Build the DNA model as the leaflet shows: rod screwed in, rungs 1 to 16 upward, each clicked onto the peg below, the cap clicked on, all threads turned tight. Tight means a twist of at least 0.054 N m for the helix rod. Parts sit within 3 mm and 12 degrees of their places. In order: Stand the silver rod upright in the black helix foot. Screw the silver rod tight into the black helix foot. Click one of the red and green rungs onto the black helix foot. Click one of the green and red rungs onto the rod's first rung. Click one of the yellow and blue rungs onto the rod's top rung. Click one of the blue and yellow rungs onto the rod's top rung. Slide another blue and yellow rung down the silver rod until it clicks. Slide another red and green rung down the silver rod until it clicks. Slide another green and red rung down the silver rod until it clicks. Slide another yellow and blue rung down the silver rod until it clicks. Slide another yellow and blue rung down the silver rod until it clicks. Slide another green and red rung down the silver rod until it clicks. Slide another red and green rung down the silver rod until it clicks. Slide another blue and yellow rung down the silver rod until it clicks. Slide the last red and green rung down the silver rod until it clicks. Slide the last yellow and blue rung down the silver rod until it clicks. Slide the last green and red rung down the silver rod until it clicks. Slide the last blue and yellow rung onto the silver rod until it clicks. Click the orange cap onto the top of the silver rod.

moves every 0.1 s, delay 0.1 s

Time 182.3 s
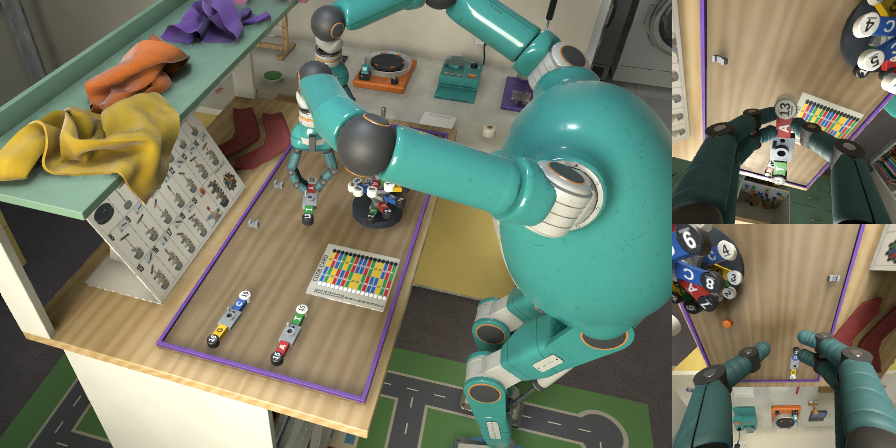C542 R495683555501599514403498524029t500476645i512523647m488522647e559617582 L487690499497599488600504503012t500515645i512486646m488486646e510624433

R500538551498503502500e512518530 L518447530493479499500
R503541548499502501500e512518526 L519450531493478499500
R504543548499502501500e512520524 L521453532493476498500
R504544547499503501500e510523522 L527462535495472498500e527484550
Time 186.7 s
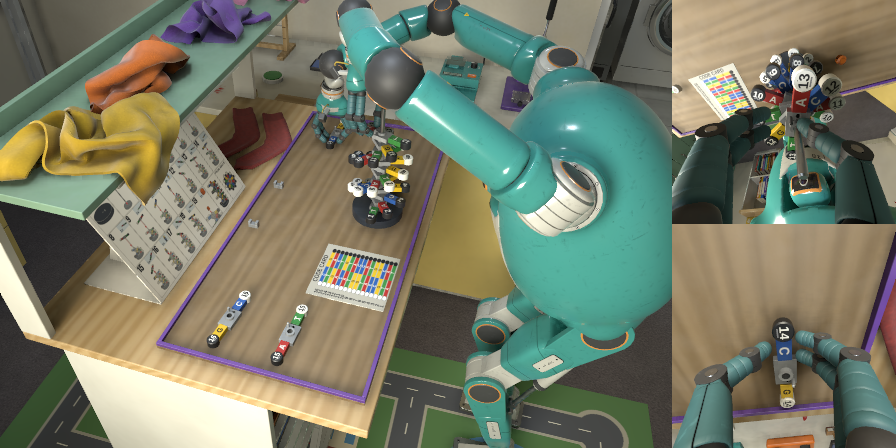C542 R497728598499599510406496533024t500478645i512519646m488520647e567642603 L518671521519597488562498578029t500523645i512478647m488478646e521608455

Rt500504500i500495500m500495500 L502514499
Rt500504500i500495500m500495500 L501513498
Rt500504500i500495500m500495500 Lt500503502
Rt500501499i500498499m500499499 L499511497t500505503
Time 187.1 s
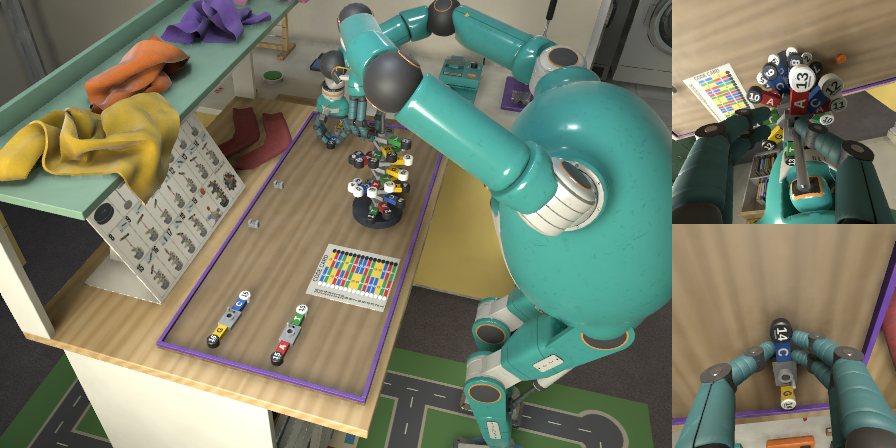C542 R498728598499599510406496533016t500482646i512515647m488515647e567642603 L519673521519598490562496578026t500520643i512478647m488478646e520609454

Rt500510496i500492497m500492497 Lt500505503
Rt500519492i500486494m500486494 Lt500506503
R499497500t500523489i500482492m500483492 L499503498
R499492500 L498491499t500507504
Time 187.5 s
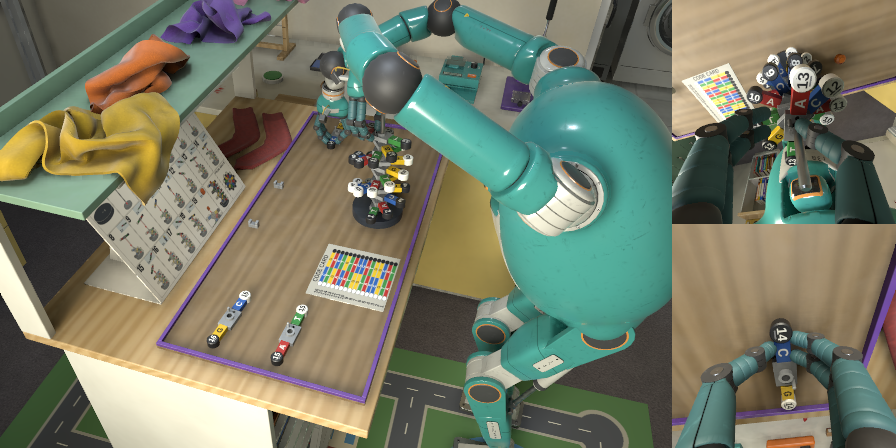C542 R498728598499599510406496533013t500484645i512514647m488514646e567642603 L519673521520598490562496578027t500521644i512478647m488478646e520609454

R500483498500497500500i500482492m500482492 L496487499498501501500
R504474495500494500500e507482502 L493488495t500501500
R511467487501485500500e512474504 L482494485500502502500t500497499
R517461478503475500500 L469496474500504503500t500497498e497497480
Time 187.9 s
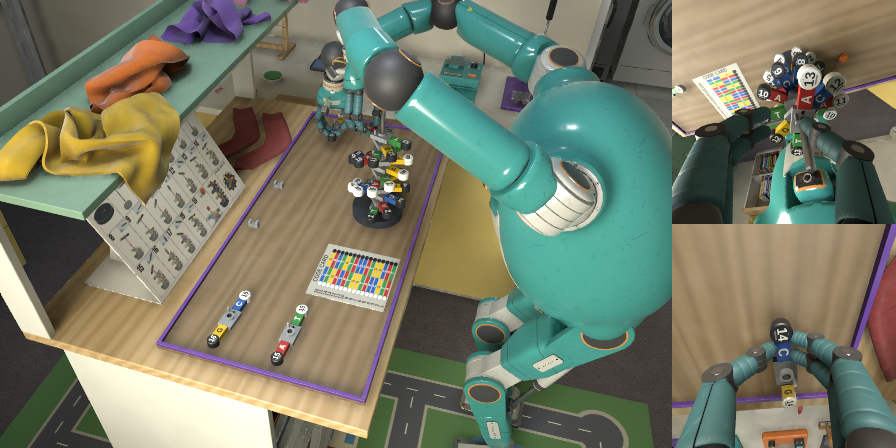C542 R499719596498599510404496526012t500484645i512514646m488514646e568638604 L516669519518598488563498578032t500527647i512478647m488478646e521608454

R522459471504468499500 L462501466501506503500t500497499
R524456467504464500500 L460505462501508503500
R526457466504466500500 L467515458501514502500
R526457466503471500500 L476523456500521501500
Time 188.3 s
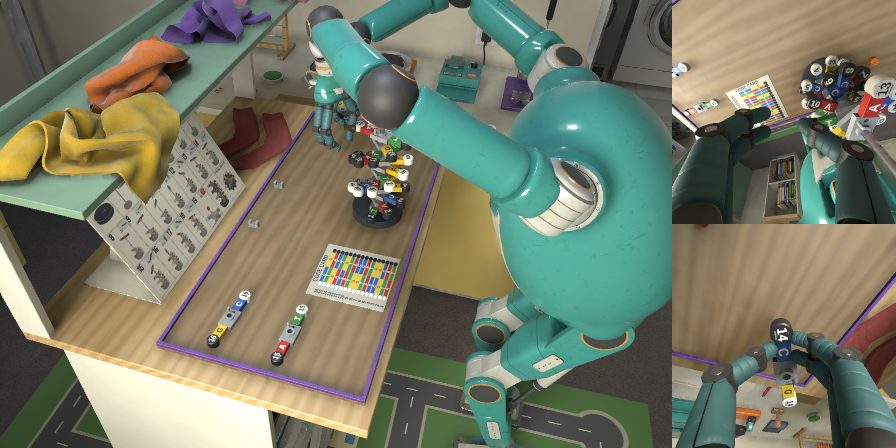C542 R507703585493599513402495483012t500484645i512514646m488514646e577626607 L501670506513598488569500572029t500524646i512478647m488478646e518609442

R526457465502477500500 L482531454500526500500e494511464
R526457464502481500500 L486535453499528500500e496513461
R526457464502483500500 L488536453499529500500e497516461
R525457464501484501500 L488536454500529500500e500516461
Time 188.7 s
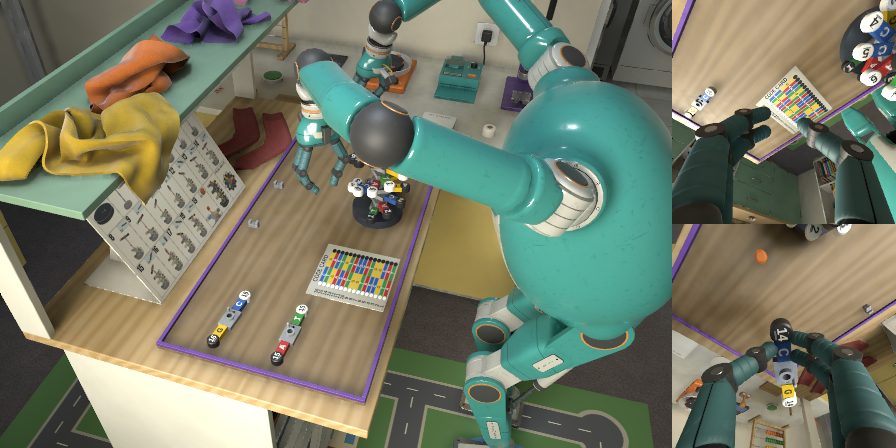C542 R519682567485598514417495445012t500484645i512514646m488514646e584616607 L492684483506599484593500537029t500523646i512478647m488478646e515615425

R526458464501484501500 L488537452500528500500
R526458464501483501500e507479489 L488536452500527500500
R524462460501479501500e503478485 L488536452502524500500
R521470455501475501500e497482484 L489536452504520501500
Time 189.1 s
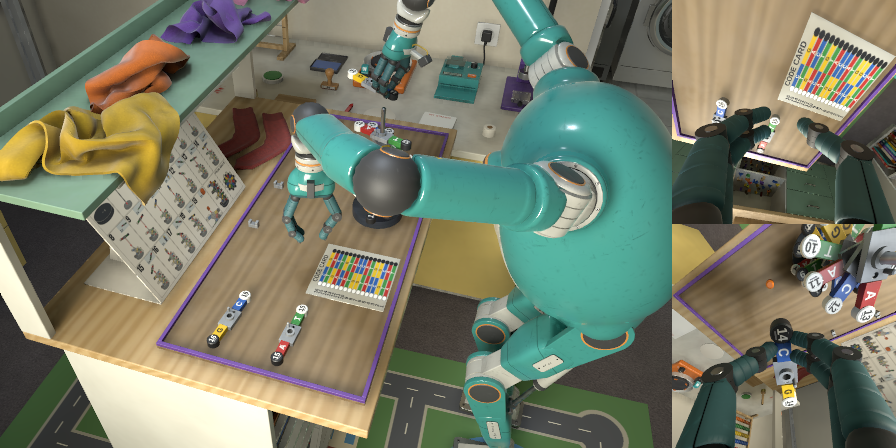C542 R530663551480597511434495425012t500484645i512514646m488514646e589608604 L486700462499599484600501496029t500523646i512478647m488478646e516622408

R518478450501469501500e491486483 L489535452505518501500
R515485446501465501500e486489481 L490534454505516501500
R509492452500468501500e484493482 L491527463504513501500
R504498463500475501500 L494519474503509500500
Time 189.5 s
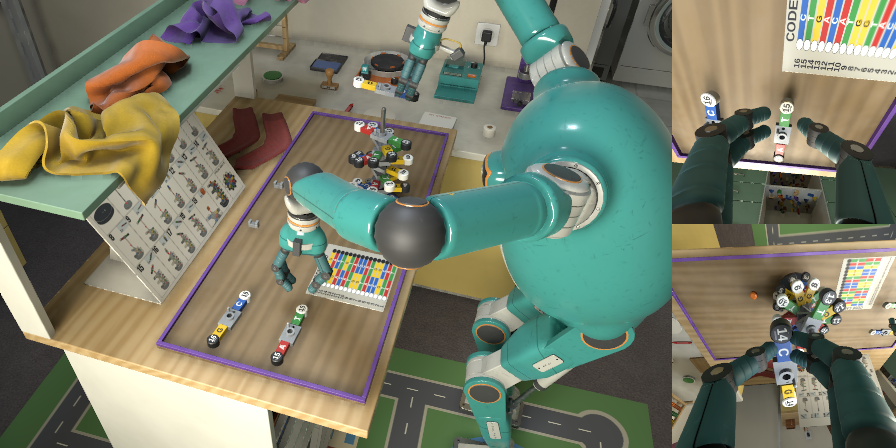C542 R537654532475597504470496405012t500484645i512514646m488514646e586601597 L481714444494599491596504473029t500523646i512478647m488478646e522630389

R500501479500485501500 L496509487501505500500
R497504492499493500500
R497503499
R498502500
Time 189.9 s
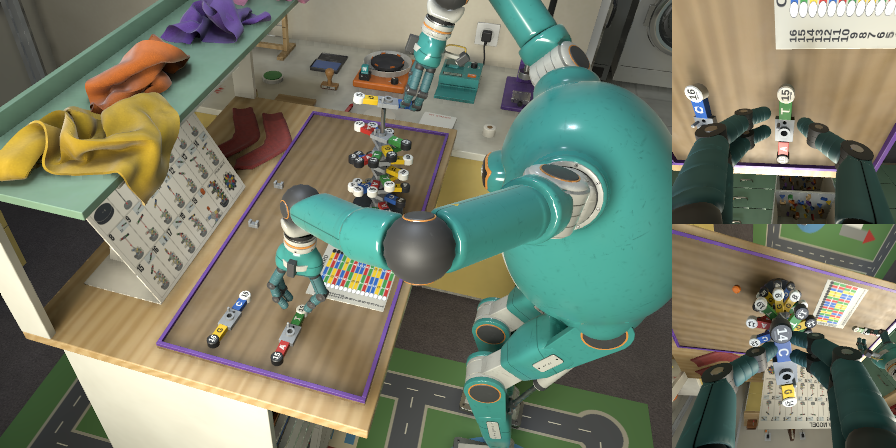C542 R537655521474597496496495400012t500484645i512514646m488514646e581600592 L480719437493600494593505464029t500523646i512478647m488478646e525632385

hold
hold
R500505501499501502500
R499509502498502504500
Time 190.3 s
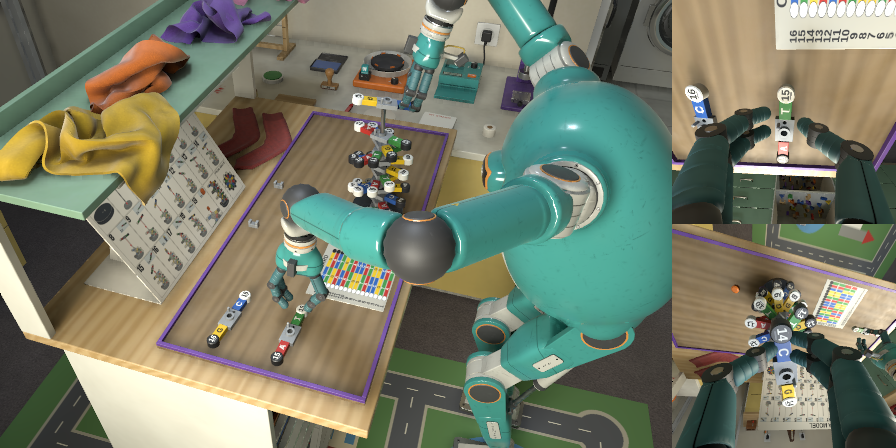C542 R537655521474596496496495400012t500484645i512514646m488514646e580601592 L480719437493600494593505464029t500523646i512478647m488478646e525632385

R497506502498501501500
R495502501499500497500
R495500500500500492500 L500501500
R497500500500500488500
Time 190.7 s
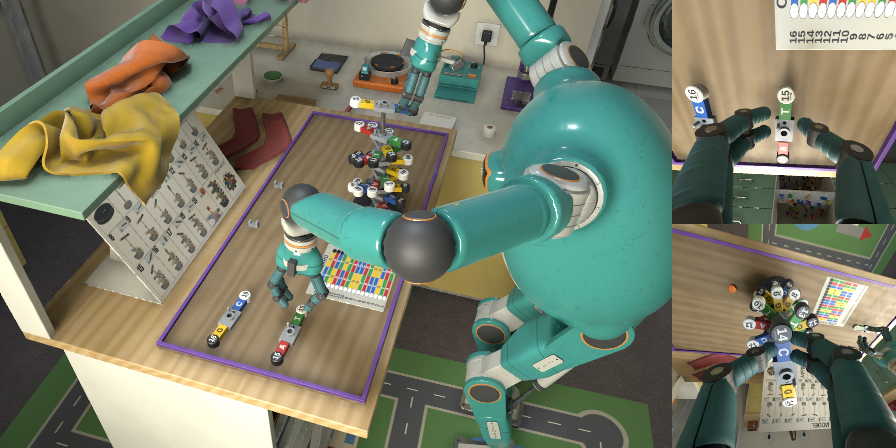C542 R535657521475597494495493400012t500484645i512514646m488514646e580602594 L480719437493600494593505465029t500523646i512478647m488478646e525632385

R499502500500500490500
R499504500500500493500
hold
R500501500500500499500
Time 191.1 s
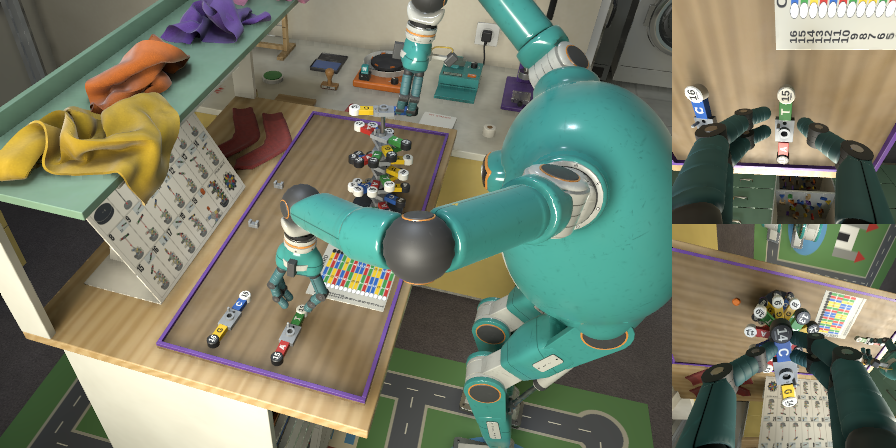C542 R535658521488599494494493400012t500484645i512514646m488514646e576604592 L480719437493600494593504465029t500523646i512478647m488478646e525632385

hold
hold
R500517500e499503501
R501532500e496507502
R501526500
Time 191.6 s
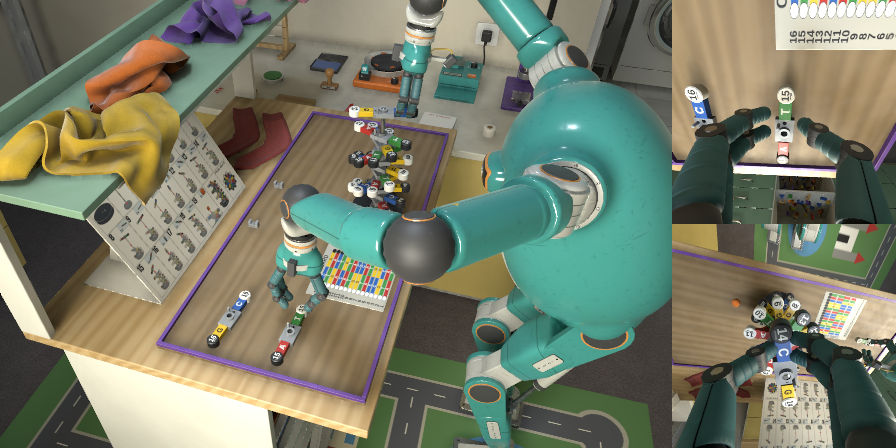C542 R535659521488599494494493400012t500484645i512514646m488514646e575605592 L480719437493600494593505465029t500523646i512478647m488478646e525632385

R500513500t500516493i500486494m500486494
R500507500t500505498i500495498m500495498
R500504500t500499500i500501500m500501500
Rt500498500i500502500m500502500
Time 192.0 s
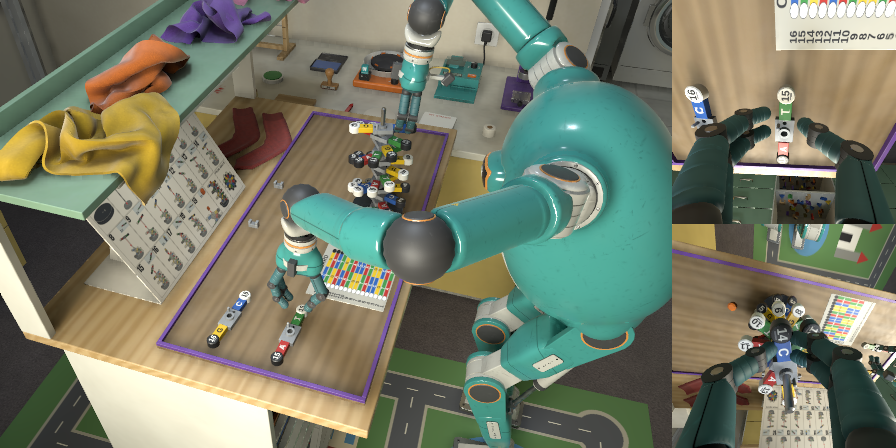C542 R535669521488599494494494400013t500484645i512514646m488514646e574607592 L480719437493600494593505465029t500523646i512478647m488478646e525632385

R500501500t500498500i500503500m500503500
Rt500497500i500504500m500504500
Rt500494500i500506500m500506500
Rt500496500
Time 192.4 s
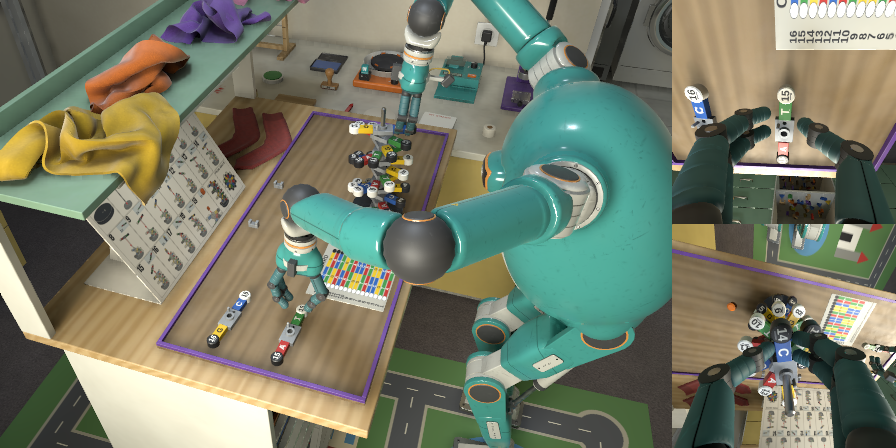C542 R535670521488599494494493400018t500481645i512517647m488517646e574607592 L480719437493600494593505465029t500523646i512478647m488478646e525632385

hold
hold
R500494500i500501500m500501500 L500508500
R500485499 L500519500
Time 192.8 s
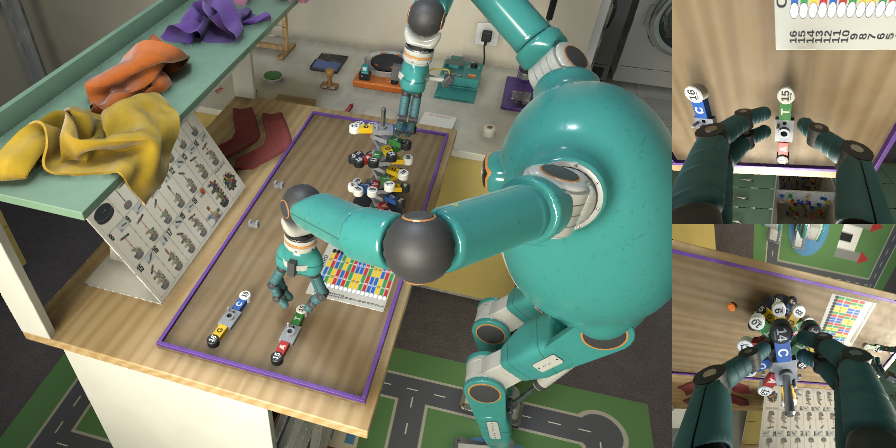C542 R535670521488599494494493400028t500477645i512522647m488522646e574608592 L480719437493600494593505465029t500523646i512478647m488478646e525632385

R491486492503499504500 L500522500
R479493482507497510500 L500518500t500498500i500502500m500501500
R481502483506497509500 L500512499t500495500i500505500m500504500
R491509492503498504500 L500507499t500495500
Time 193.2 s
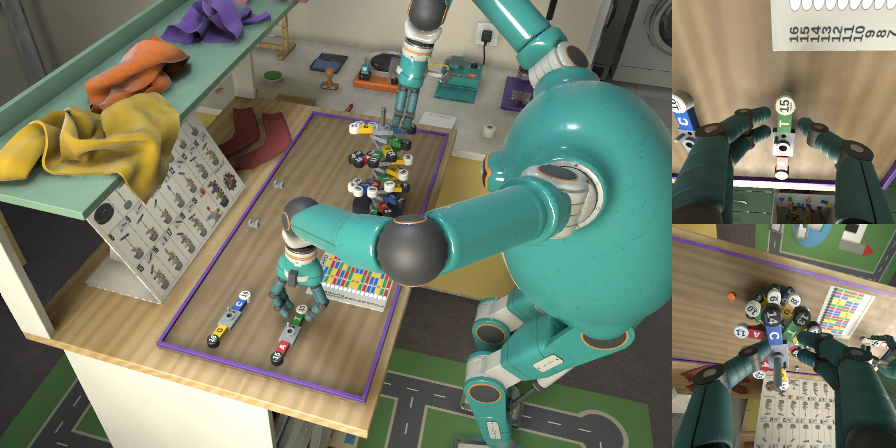C542 R531665518482598499496498400029t500477645i512522647m488522647e571605587 L480727437493600494593504464028t500523646i512478647m488478646e523635386

R497513500 L500503501t500495500i500505500m500504500
R498515501e498502500 Lt500495500i500505500m500504500
R498516500t500498502e498503501 Lt500495500i500505500m500504500
L499502499501500500500t500499500i500500499m500504500
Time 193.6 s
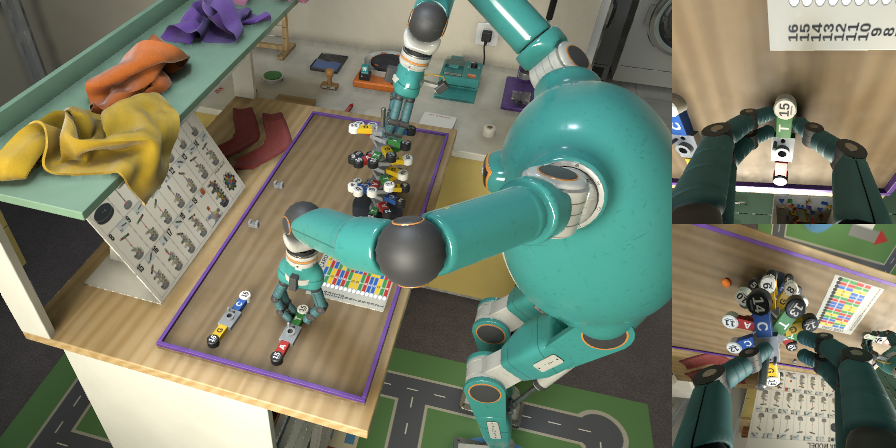C542 R528668516477597502498501400026t500479643i512522647m488522647e569604584 L480729437493600494593504464018t500517646i512483647m488483646e523636387

Rt500496504 Lt500498499i500502499m500501500
R498514500498500498500 Lt500489496i500509497m500507498
Rt500493504i500503500m500503500 Lt500481491i500516494m500513494
R499506500t500492504 L498498500t500476488i500519492m500517492
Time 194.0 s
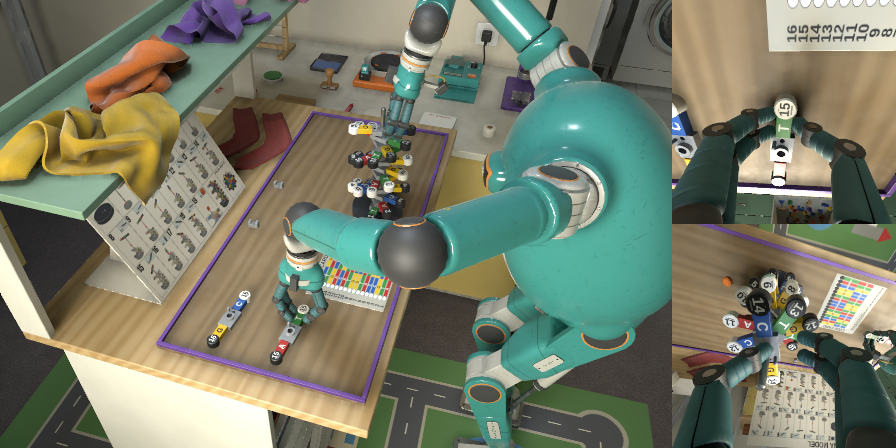C542 R528668516476597503498502400027t500479644i512522647m488522647e569604583 L480729437493600495593505464015t500516646i512484646m488484647e523636386

R501495500t500491504 L497494500i500517493
R503490504498497498500t500492503 L499484502500498500500
R507489510498493499500t500497500 L502474505500495500500t500478489m500517493
R516492522499484498500t500502498 L506466513499486501500e501485505
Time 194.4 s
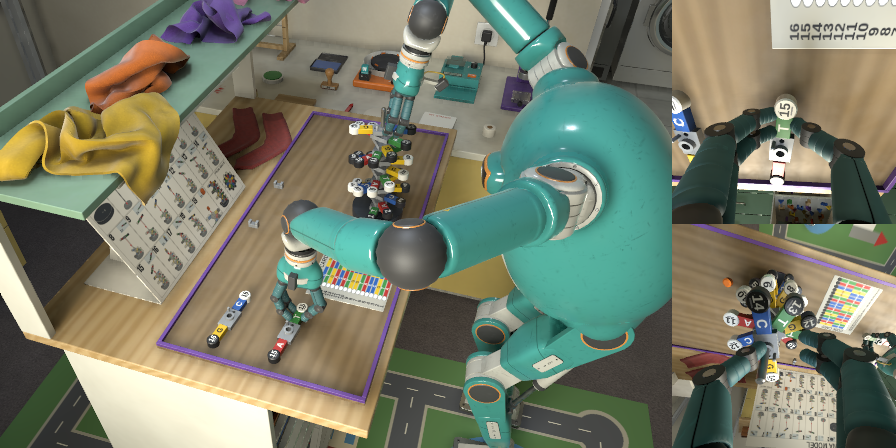C542 R528666516478597502498502400036t500472647i512525647m488525647e570604584 L480727437493600495594504465013t500515645i512486646m488485646e524635385

R524494536500473496500t500504498 L509462521498475500500e497483511
R527498545501465496500 L511459528498467500500e494482517
R528504547502461495500 L513457532498463499500e492481522
R520518540502461496500 L515454534497461499500e491480527
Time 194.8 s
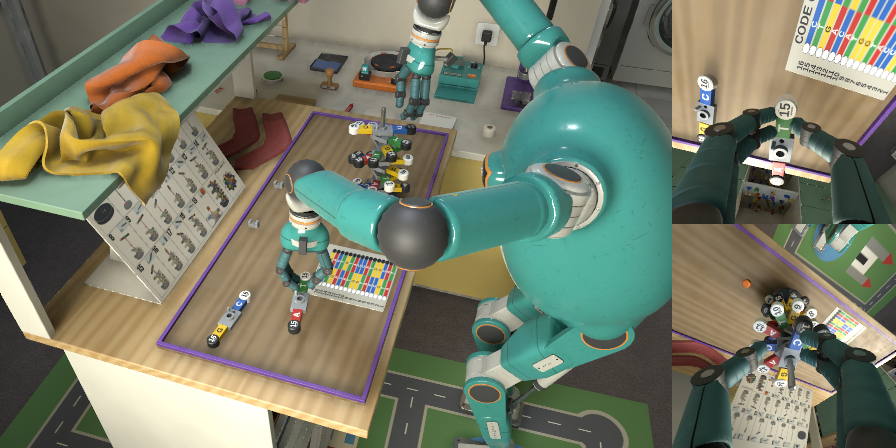C542 R536663527482598495529501404035t500473646i512525647m488525647e581609600 L483712444495600492600504492013t500515645i512486646m488485646e523628390

R508535530503462496500 L515454534496460499500e491479531
R498550523504462496500 L515457534496460497500e492480533
R492556518504463498500e494527509 L515456534496460496500e495479532
R489560516504465499500e489527505 L516456535496460496500e497479533
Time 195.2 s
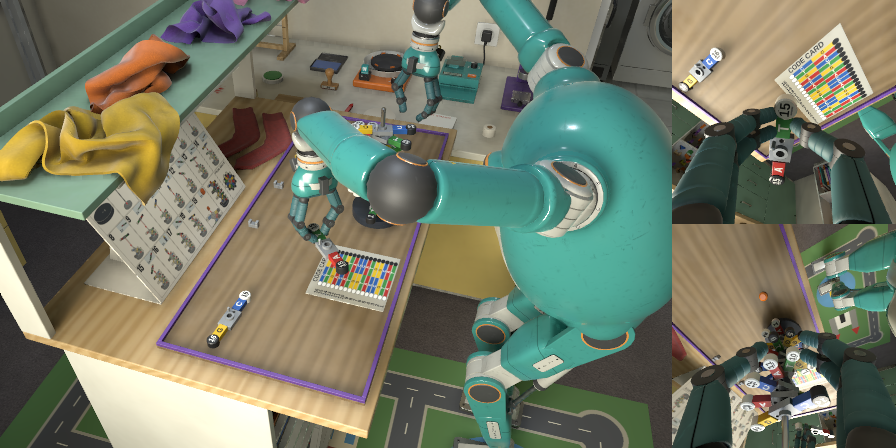C542 R544674543493599491577500436035t500473646i512525647m488525647e588621612 L490692459503599486587504549013t500515645i512486646m488485646e519619402

R488559515505467499500e485528502 L516457536497461496500e500479531
R488558514505469499500e484529500 L516462538498461496500
R487557513505471500500e485528499 L517467542499460497500
R489546511504477501500e488520497 L518472546500460497500
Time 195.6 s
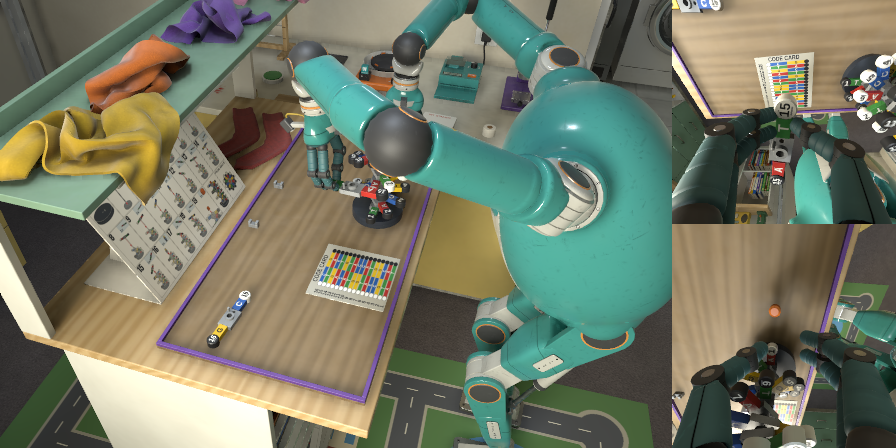C542 R539703551500600496599499490035t500474646i512525647m488525647e583634613 L498670477520597489537503593013t500515645i512486646m488485646e519610416

R494530507503484501500e493513498 L518476549500460498500
R497516504502492501500 L519478550500460499500
R499506501 L519480550500461499500
R500501500500500500500 L517485544501467499500
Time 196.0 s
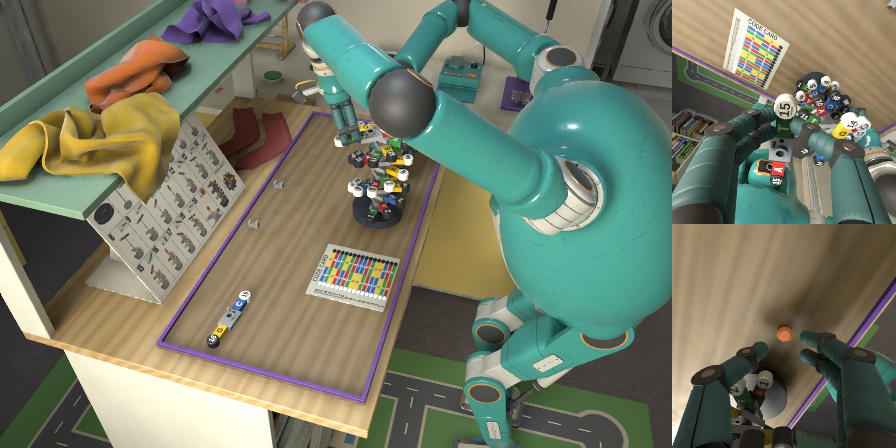C542 R536718555500600500599499515035t500474646i512525647m488525647e579640612 L506659499526596503478503597013t500515645i512486646m488485646e522602428

L515492534501476499500
L511499521501485499500
L507503510500493500500
L503503503
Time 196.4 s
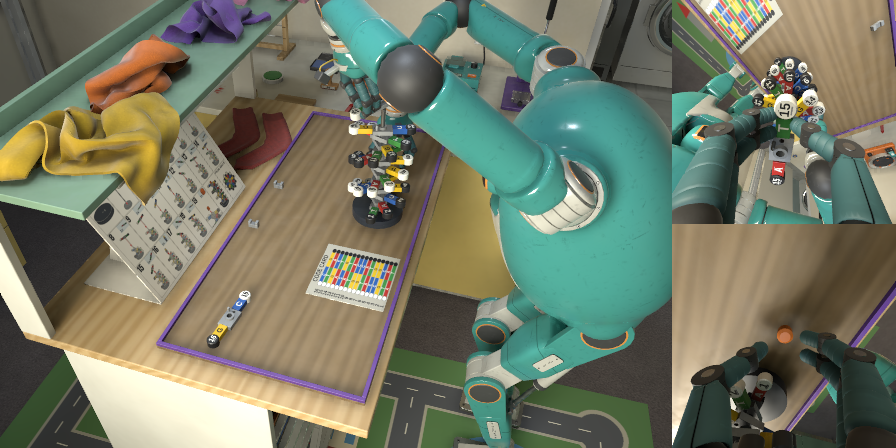C542 R536718555501600500599499515035t500474646i512525647m488525647e579641612 L513655514525596513443504582013t500515645i512486646m488485646e525598436

hold
hold
L500505500499500499500
L501509501498499498500
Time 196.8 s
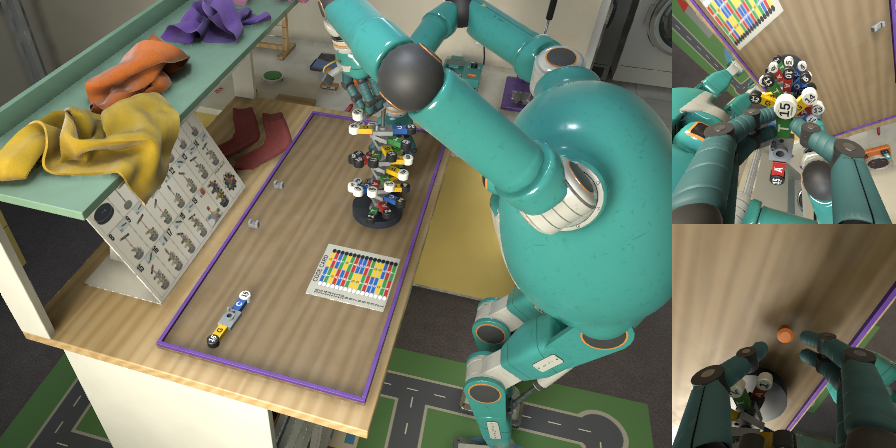C542 R535718555500600500599499515035t500474646i512525647m488525647e579641612 L514655515525596513441504581013t500515645i512486646m488485646e525598437

L503507503498499500500
L504502504497499503500
L504499502495500507500e511489510
R500500500 L502499501494500510500
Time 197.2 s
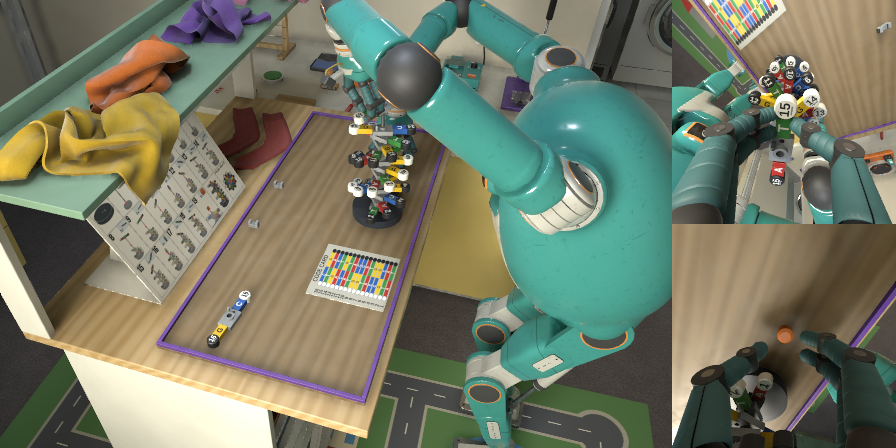C542 R535718555501600500599499515035t500474646i512525647m488525647e579641612 L515658516524597510440507580013t500515645i512486646m488485646e525598439

L501502501494500509500
L501503500496500506500
L500503500498500503500
L500501500
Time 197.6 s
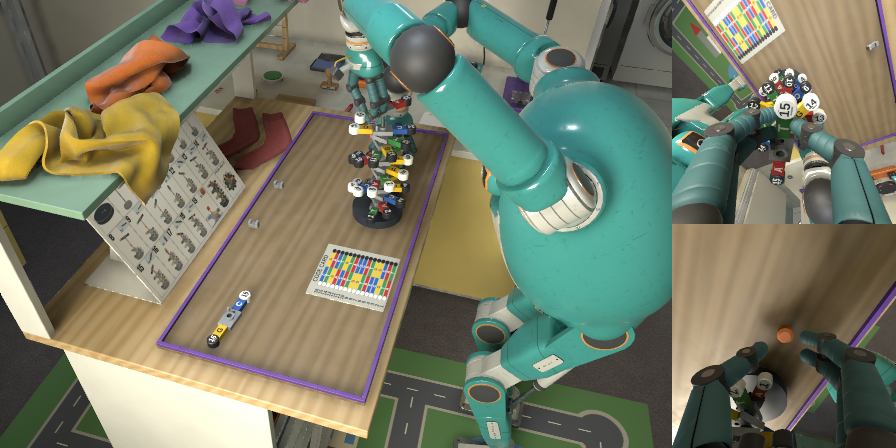C542 R535718555500600500599500515035t500474646i512525647m488525647e579641613 L516659516512599502440506580013t500515645i512486646m488485646e529594443

hold
hold
L500510499
L500518499500500501500
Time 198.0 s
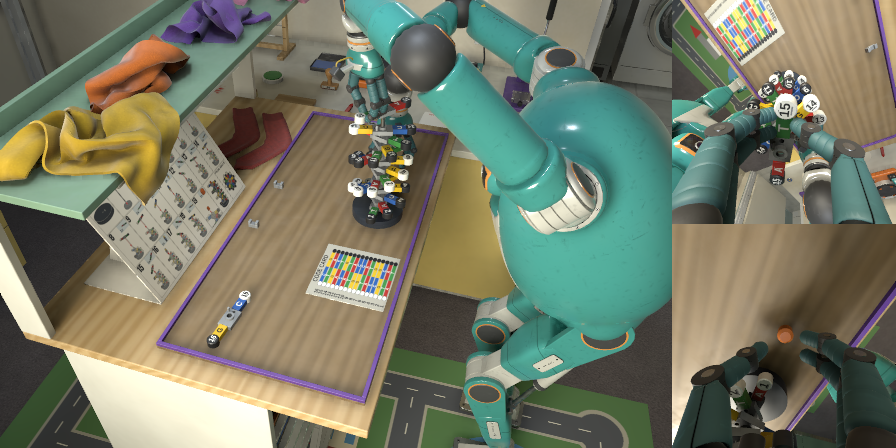C542 R535718555500600500599499515035t500474646i512525647m488525647e579641613 L516659516511599501440506580013t500515645i512486646m488485646e530594443

L499517500
L500511500t500483493i500513496m500514495
L500507500t500494498i500504499m500505499
L500504500t500501500i500499500m500499500
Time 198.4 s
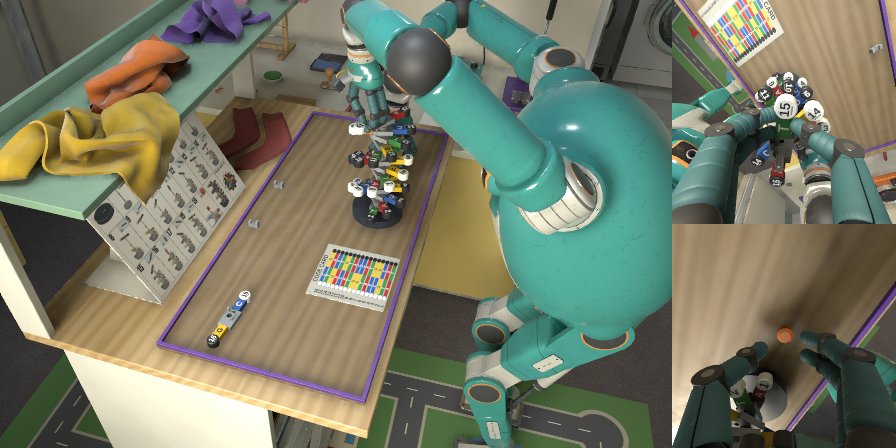C542 R535718555501600500599499515035t500474646i512525647m488525647e579641613 L516666516510599501440505580013t500515645i512486646m488485646e528596443

Lt500502500i500498500m500498500
Lt500503499i500497499m500497499
Lt500504500i500496500m500496500
Lt500505500i500495500m500495500
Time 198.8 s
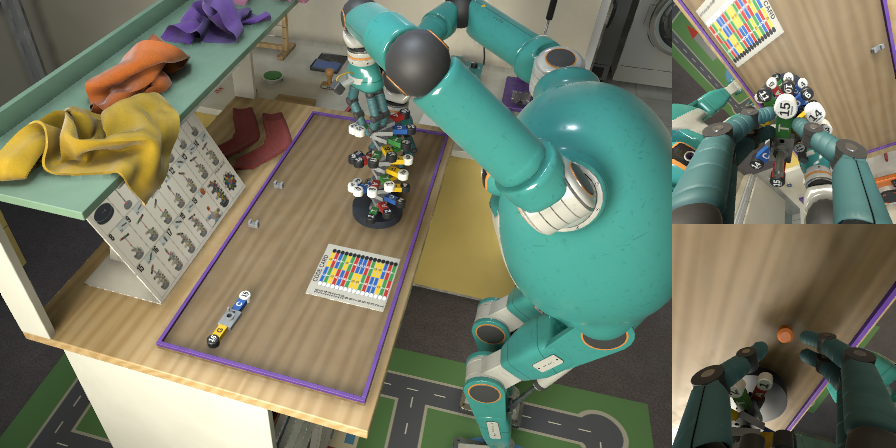C542 R535718555500600500599499515035t500474646i512525647m488525647e579641612 L516667516510599501440505580018t500518645i512483646m488483646e528596443

hold
L500497500t500503500i500497500
L500489500
L506485499503501498500
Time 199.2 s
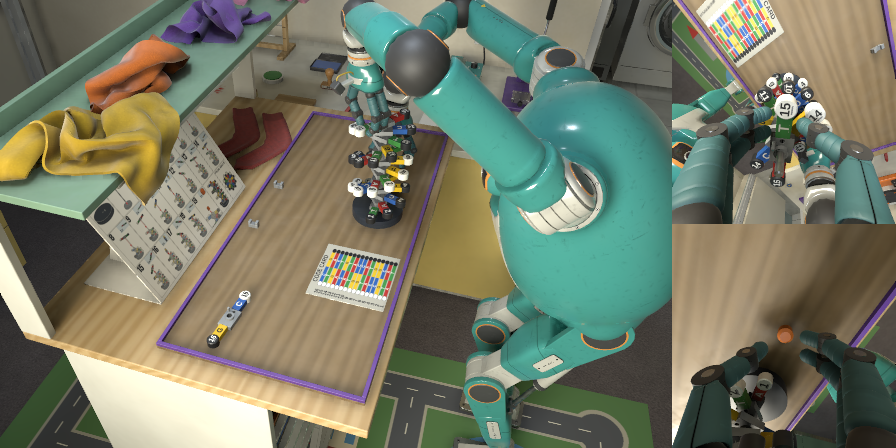C542 R535718555500600500599499515035t500474646i512525647m488525647e579641612 L516666516510599501440505580028t500523645i512478646m488478646e528596443

L520490499510503493500
L526499499512505491500
L516507499508503495500e497502485
L506512500
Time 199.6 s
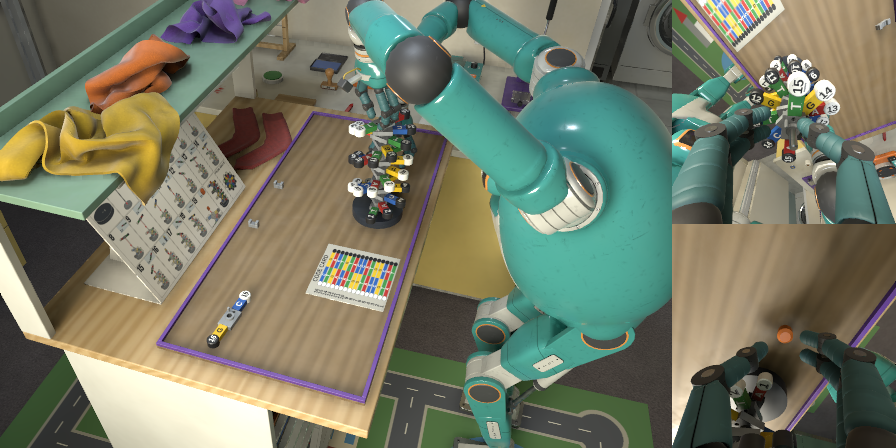C542 R535718555500600500599500515035t500474646i512525647m488525647e579641613 L523662516518598512443500582029t500523645i512478646m488478646e527596436

L503514501500500499500
L502514501
hold
L503511499t500503502
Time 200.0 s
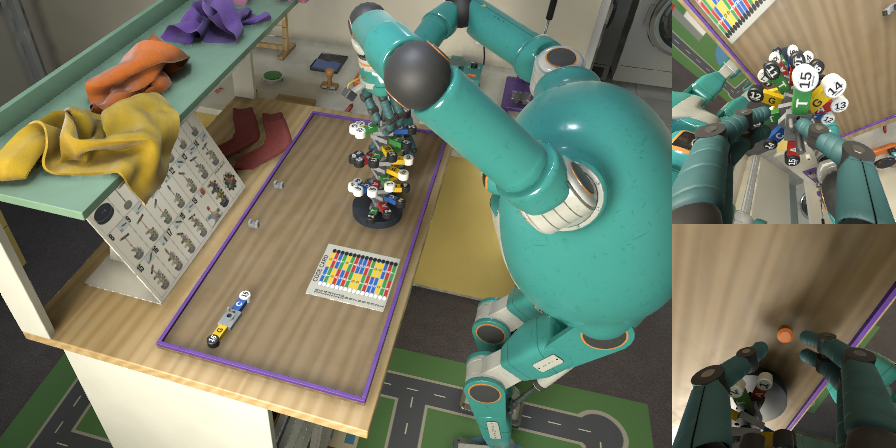C542 R535718555500600500599499515035t500474646i512525647m488525647e579641612 L524665517519597516443498582027t500521643i512478646m488478646e527596434

Lt500504503
hold
L502506498t500505504
L501496498t500505504
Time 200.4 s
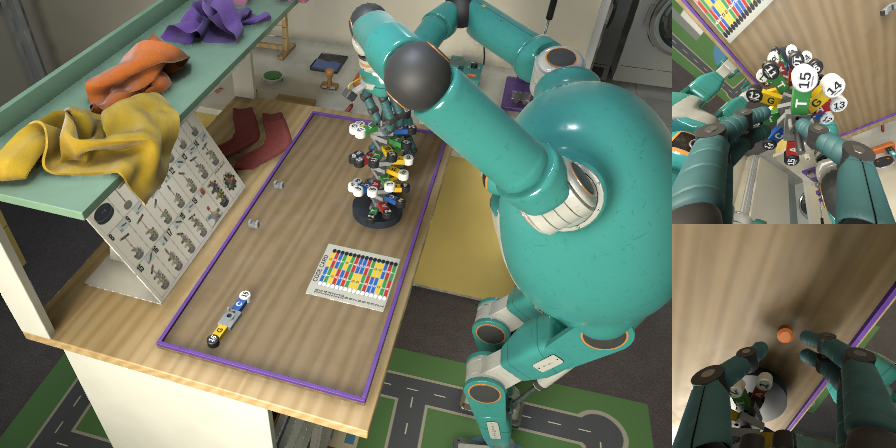C542 R536718555501600500599499515035t500474646i512525647m488525647e579641612 L524665517518597517443497582027t500521643i512478646m488478646e527596434

L497488498497502499500
L492487495499506499500
L484492488499513499500t500499499
L469496476499525500500t500498498
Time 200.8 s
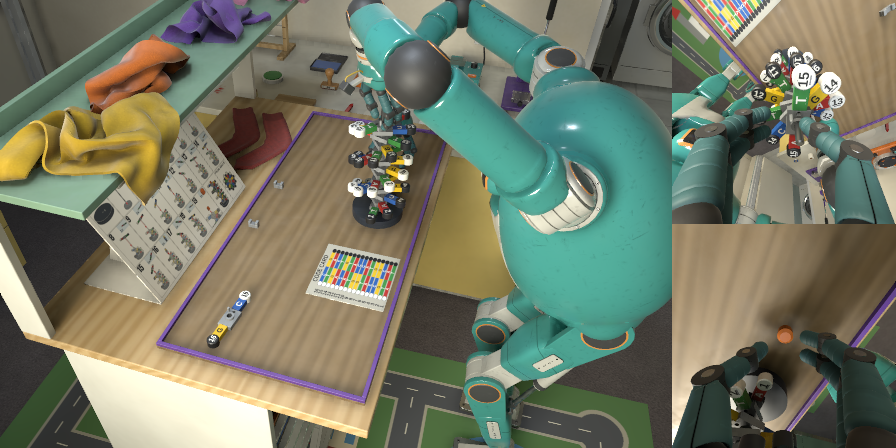C542 R535718555500600500599500515035t500474646i512525647m488525647e579641612 L523661515520597514447499585032t500526647i512478646m488478646e527596434

L458500468500534501500e487517491
L454508464500539501500t500499499e486519492
L455516463499541502500e486521492
L459526463499541504500e487521490
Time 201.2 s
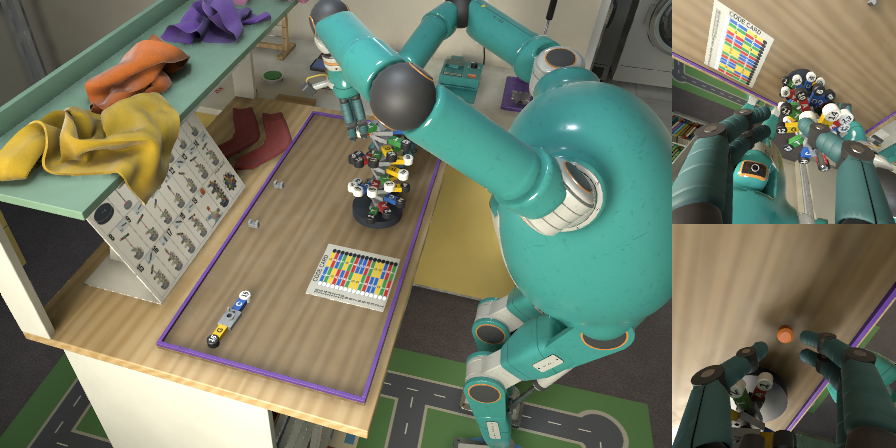C542 R535718555501600500599499515035t500474646i512525647m488525647e579641612 L509661504522597505483499598030t500524646i512478646m488478646e521604430

L462536464499541505500e488522487
L463539464500541506500e490521483
L463540464501541506500e492521479
L464540464502540505500e494521476
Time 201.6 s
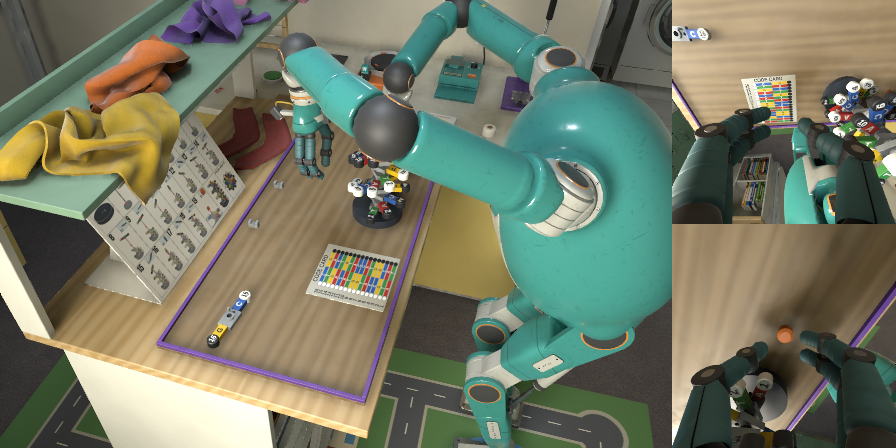C542 R535718555500600500599500515035t500474646i512525647m488525647e579641612 L488676486514599492550500587029t500524645i512478646m488478646e516613424

L464539465502539504500
L464540464501540503500
L465540464501540502500
L464541464501540501500
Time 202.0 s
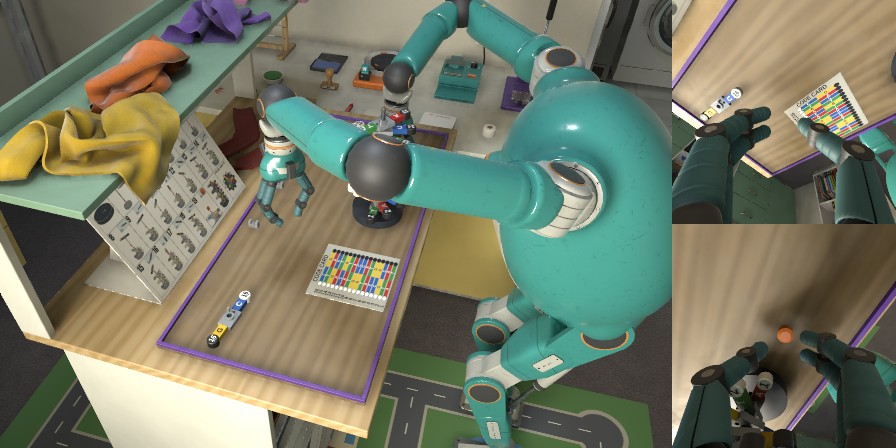C542 R535718555500600500599500515035t500474646i512525647m488525647e579641613 L474692472503600490587502550029t500524645i512478646m488478646e513623414

L465540465501539501500
L466539465501538501500e498522488
L470535468500534500500e499519492
L478526476500525500500
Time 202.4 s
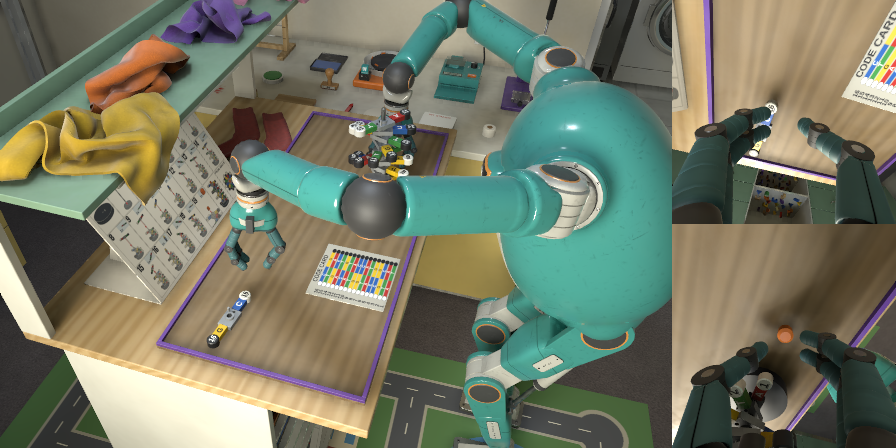C542 R535718555500600500599500515035t500474646i512525647m488525647e579641612 L456712454495600493599504485029t500524645i512478646m488478646e512635407

L486516486500516501500
L494505495500508501500
L499501499
hold
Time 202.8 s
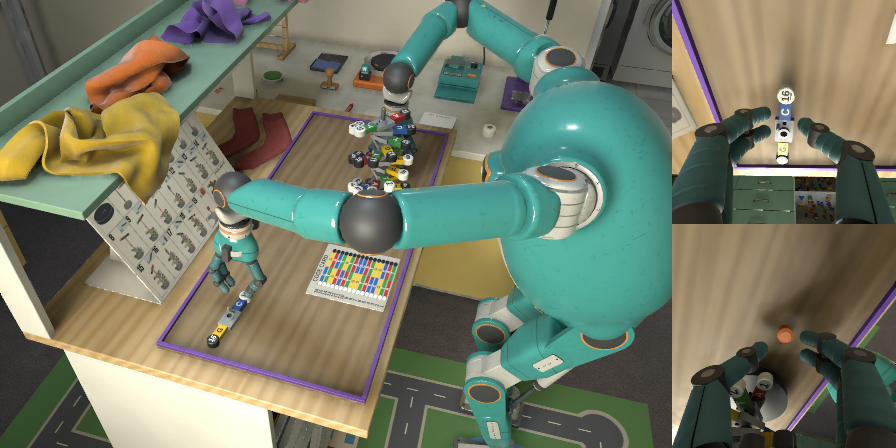C542 R535718555500600500599499515035t500474646i512525647m488525647e579641612 L449720447493600495591505459029t500524645i512478646m488478646e511640406

hold
L500511500
L500521500
L500522500
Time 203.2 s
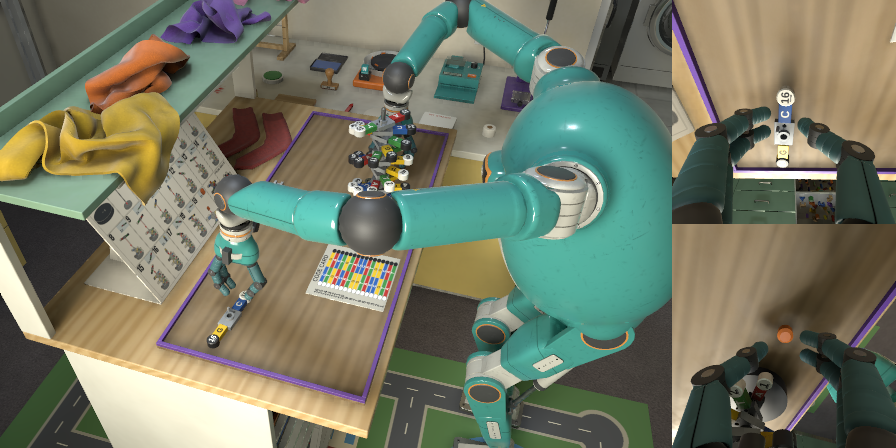C542 R535718555500600500599500515035t500474646i512525647m488525647e579641612 L449721447493600495591505459029t500524645i512478646m488478646e511640407

L500516500t500496500i500504500m500503500
L500510500t500495500i500505500m500504500
L500506500m500504500
L500503500t500495500i500505500m500504500
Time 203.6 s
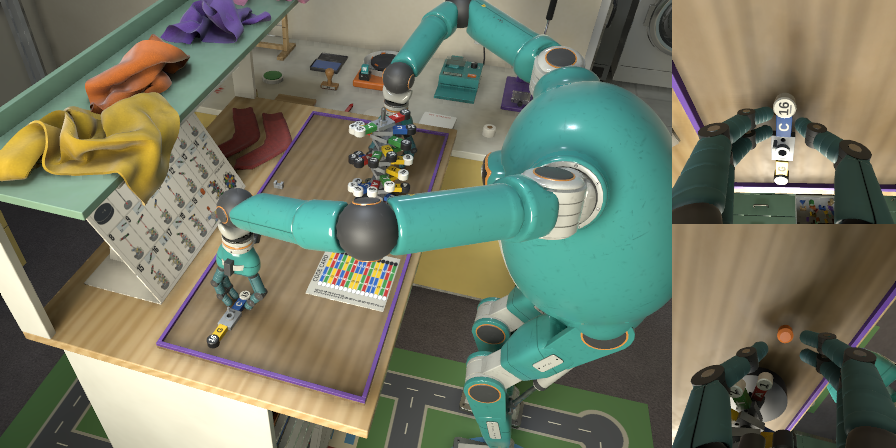C542 R535718555500600500599499515035t500474646i512525647m488525647e579641612 L450729447493600495591505459023t500520645i512481646m488480646e510644407

Lt500495500i500505500m500504500
Li500505500m500504500
Lt500494500i500505500m500504500
Lt500499500i500500499m500504501
